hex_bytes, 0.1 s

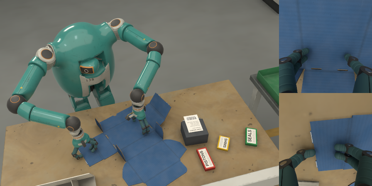R -348 1328 941, 13 99 -4, 82 -8 56, 43, tips 0 -32 130, 12 28 130, -12 29 131. L -70 1311 1103, 1 100 -1, -56 1 83, 95, tips 0 59 145, 12 -50 146, -12 -56 147. Base. Camera 2180, -4 69 72, 100 5 0

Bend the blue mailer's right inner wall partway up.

7FD80D7E5764805812AB88008008008008008008008008007FF7FB800800800800432800800800800800800800800800800800800
